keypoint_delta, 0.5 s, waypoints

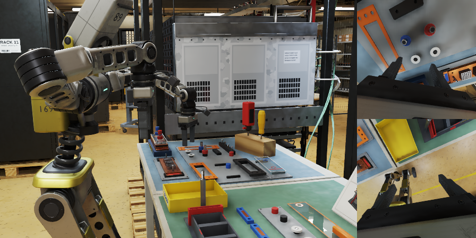R -95 193 941, 0 100 0, 2 0 -100, 110. L 37 370 1514, 0 100 -1, -42 -1 -91, 72. Base. Camera 424, 0 17 98, 100 2 0

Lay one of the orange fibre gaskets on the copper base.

R500500500 L551507586547500492451499508 B500500500
